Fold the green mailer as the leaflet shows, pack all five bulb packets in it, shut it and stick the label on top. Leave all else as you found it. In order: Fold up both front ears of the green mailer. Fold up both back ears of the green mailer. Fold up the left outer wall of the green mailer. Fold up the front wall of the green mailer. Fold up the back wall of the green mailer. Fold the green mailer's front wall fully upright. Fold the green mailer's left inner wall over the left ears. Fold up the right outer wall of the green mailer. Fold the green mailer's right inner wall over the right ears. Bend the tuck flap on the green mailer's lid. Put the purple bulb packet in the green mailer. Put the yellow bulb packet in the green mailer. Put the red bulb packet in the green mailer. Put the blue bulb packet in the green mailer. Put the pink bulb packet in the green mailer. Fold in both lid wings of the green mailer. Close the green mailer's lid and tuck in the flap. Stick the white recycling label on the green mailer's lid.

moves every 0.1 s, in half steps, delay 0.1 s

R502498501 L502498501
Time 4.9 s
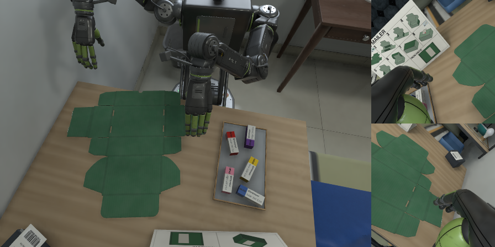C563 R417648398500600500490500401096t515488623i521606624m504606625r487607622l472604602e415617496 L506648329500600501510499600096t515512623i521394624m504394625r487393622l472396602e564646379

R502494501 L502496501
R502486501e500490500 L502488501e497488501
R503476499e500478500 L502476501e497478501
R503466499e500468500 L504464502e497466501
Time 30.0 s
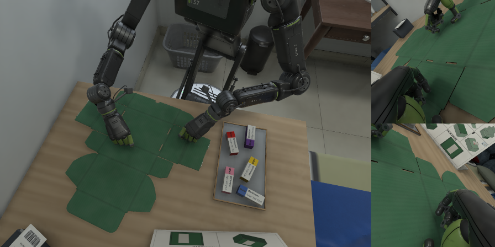C563 R442701331509599485550483415027t517518606i517575607m506544574r490540566l479539560e435654431 L507702336485598491584518551026t516482607i516425607m506456575r490460566l478461560e607660376

R490452529 L513490524500508500500
R480446544t499501500 L512486530500520500500
R472462560498502499500t498502500 L505486531500530500500
R463480575 L500488527500534500500
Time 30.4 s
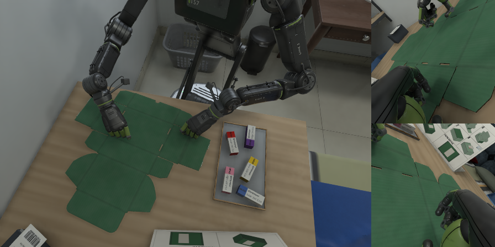C563 R439693338508599485550483415028t518517607i517575607m506544574r490540566l479539560e431654437 L509700341484598492589517542026t516482607i516425607m506456575r490460566l478461560e611657376

R456492583 L500494522500530500500
R454498589501502498500 L500502513500518500500
R455498591 L502510505
R455496591 L501508503
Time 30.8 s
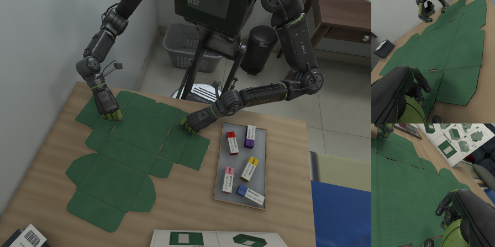C563 R430691356509598484548482414027t517518607i517575607m506544574r490540566l479539560e424655454 L509700345483598495595517526026t516482607i516425607m506456575r490460566l478461560e613652371

R456496590
R457504586500502500500
R463512580
R473528567
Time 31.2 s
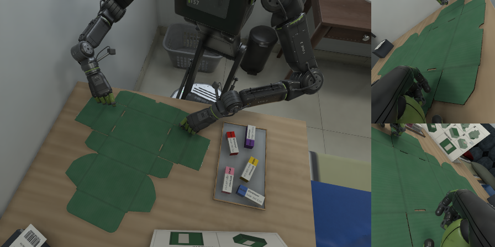C563 R419692377508598484548482414027t517518607i517575607m506544574r490540566l479539560e419651476 L509701345483598495595517526026t516482607i516425607m506456575r490460566l478461560e613652371

R486540551
R495544529
R499536511
R502520501
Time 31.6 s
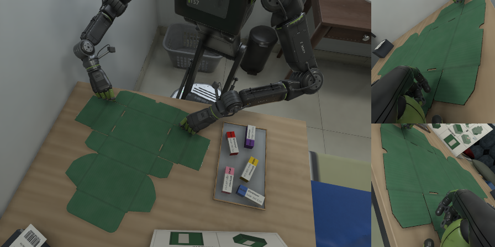C563 R417700384508598484548482414027t517518607i517575607m506544574r490540566l479539560e421651481 L509701345483598495595517526026t516482607i516425607m506456575r490460566l478461560e613652371

hold
R502502501
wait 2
Rt499501500 L502500501
L500502500
L500502500
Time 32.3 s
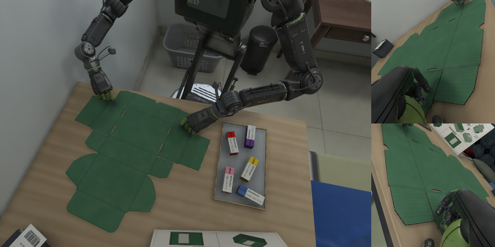C563 R417701384508598484548482414026t516519606i517575607m506544574r490540566l479539560e421652481 L509701345483598495595517526026t516482607i516425607m506456575r490460566l478461560e613652371

L499502502
R502502501
L502502501
Rt500499501 L502502501
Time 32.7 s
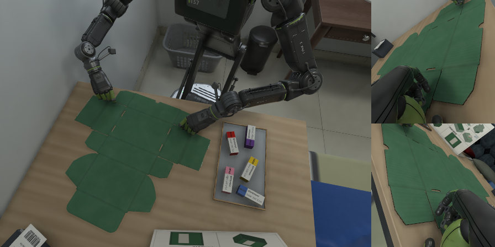C563 R417701384508598484548482414026t516519606i517575607m506544574r490540566l479539560e421652481 L509702345483598495595517526026t516482607i516425607m506456575r490460566l478461560e613652371

L502502501
hold
hold
R507506495501498498500 L499502502
R510510489 L496504504502498501500
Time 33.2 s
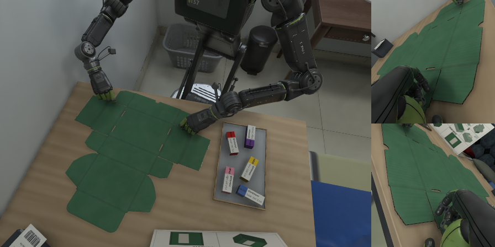C563 R417701384508598484548482414026t516519606i517575607m506544574r490540566l479539560e421652481 L509702345483598495595517526026t516481607i516425607m506456575r490460566l478461560e613652371

R515510487 L490504506
R521510490 L486504506
R522510491t500499501 L483504507
R523508494 L483504507
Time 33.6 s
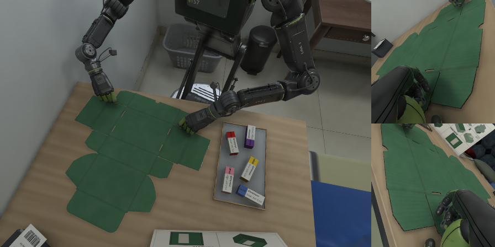C563 R419701382508599485548483414026t515519606i517575607m506544574r490540566l479539560e422653479 L507702346483598495595517527025t515481606i516425607m506456575r490460566l478461560e611654372

R523508494t502498501 L485504508
R523508494 L486504506
R518508495 L491502504500500500500t502501500
Rt504499501
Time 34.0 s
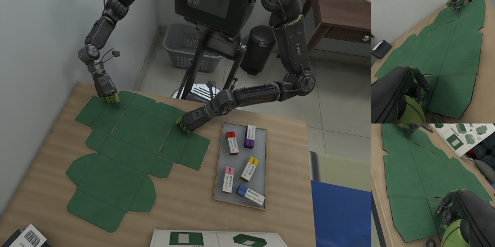C563 R422701380508599485548483414026t514518606i517575607m506544574r490540566l479539560e422654478 L504703347483599495595517527025t515481606i516425607m506456575r490460566l478461560e608656372

Lt502501501
Lt502501501
R509510504t505500501
R518508518499504497500 L505502507502504501500
R528508534501508498500 L510502512502508501500
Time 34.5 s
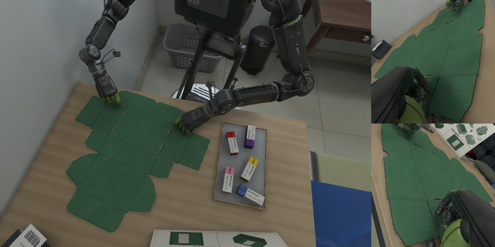C563 R423701380508599485548483414026t514518606i517575607m506544574r490540566l479539560e422654478 L504702347484599495595517526026t516482606i516425607m506456575r490460566l478461560e608656372

R532508543501510498500t506499501 L513502515500510500500
R532506543499510497500 L512502517499510502500
R524506528t506499501 L507502513t503501501
Rt506499501 L503502508502502501500
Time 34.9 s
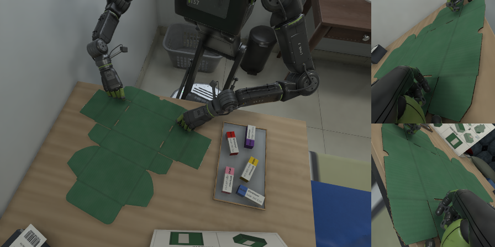C563 R428701388507599484543483411026t515519606i517575607m506544574r490540566l479539560e423652488 L506702349483599496597517520026t515482606i516425607m506456575r490460566l478461560e610653371

R507506504
hold
hold
R511508501
R513508502501502498500
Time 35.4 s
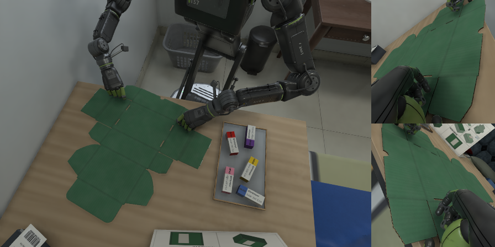C563 R428701388507598484543483411026t516519606i517575607m506544574r490540566l479539560e423652489 L506702349484599497597517519026t516482607i516425607m506456575r490460566l478461560e611653370

R513502502 L497496505t504500500
R513496500 L497488505
R514484498t505500501 L495478506
R515474496 L489468508t503498499
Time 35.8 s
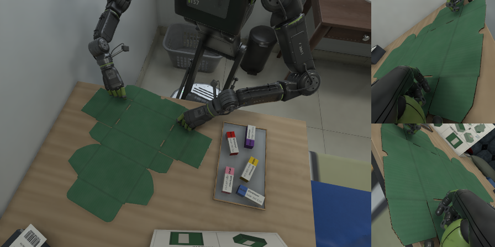C563 R428701388507599485542483411028t517517607i517575607m506544574r490540566l479539560e423652489 L506702349484599497597516519027t516483607i516425607m506456575r490460566l478461560e611653370

R519466494 L483462512
R525462490t504504498 L476458517
R534460486 L467458522501500503500t504496498
R543460481t505507497 L456462525t505495498
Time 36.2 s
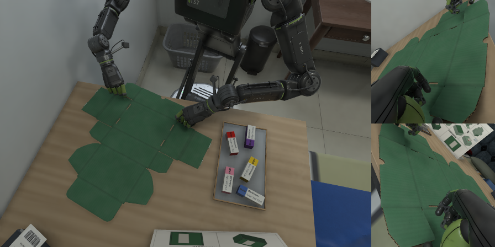C563 R430695388507599485542484411031t516514609i517575607m506544574r490540566l479539560e422650489 L505695350484599497597516519028t515484608i516425607m506456575r490460566l478461560e610652369

R553468475494500495500 L447470530500500509500
R560480469488500492500t506508497 L442484531499500515500t506495498
R565498468481502488500 L442504531497498523500
R563514467476502486500t505503499 L446518527497498528500t504500501
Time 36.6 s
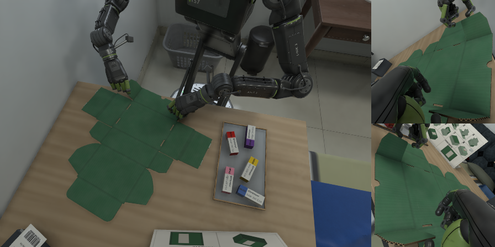C563 R440684383509597479542477412023t519521605i517575607m506544574r490540566l479539560e423653487 L494685356477597495595524518021t518477604i516425607m506456575r490460566l478461560e601657369

R556530472474502485500t502499501 L453530523496498527500t501504502
R550526476473502487500t500498501 L458524522495500529500t500503502
R541528485478500491500t497497502 L469526522496500522500t498503501
R535528488483500494500t496497502 L475528519496500516500t498503501
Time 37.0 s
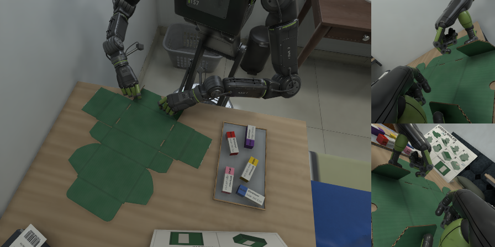C563 R450689377518592465539460417022t522522604i517575607m506544574r490540566l479539560e430659488 L484690360461592493590540518023t520479605i516425607m506456575r490460566l478461560e599663376

R525530490t496497502 L478530513t497502501
R520530492t497498501 L484530510
R515526492t497498501 L487524507t498501501
R512520495 L491518504
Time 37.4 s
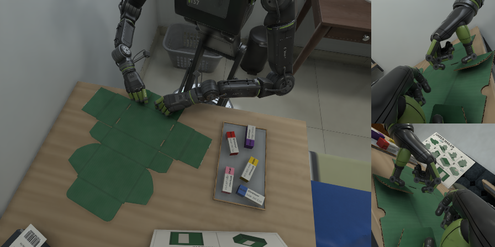C563 R456696374520588458537453420026t517519607i517575607m506544574r490540566l479539560e436663487 L479697364455589492587546517026t517482607i516425607m506456575r490460566l478461560e596667382

R508518497 L496514503t499500500
hold
Lt502499499
R502512496 L500508496
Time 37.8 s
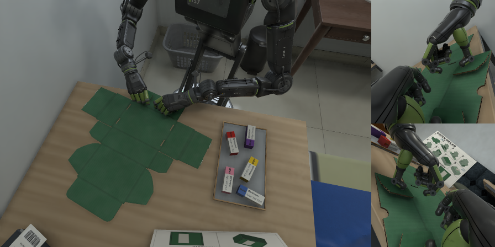C563 R457696374519589458538454419027t514518607i517575607m506544574r490540566l479539560e436663487 L478697365455589491587546517026t514482607i516425607m506456575r490460566l478461560e595668382

R496486500504500500500t502500499 L506480492503498495500t503499499
R485456504512500504500 L515448487503498486500
R476422508516498508500 L523420485504500479500
R470412512520498510500e455470478 L529414483505500476500
